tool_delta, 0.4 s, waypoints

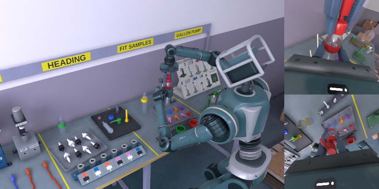R 176 784 1496, 0 100 0, 97 0 23, 30. L 178 847 1498, 36 24 90, 93 0 -37, 40. Base. Camera 1052, 0 51 86, 100 0 0

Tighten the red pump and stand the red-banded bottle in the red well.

R499500501500500570494 L500500500500500500491
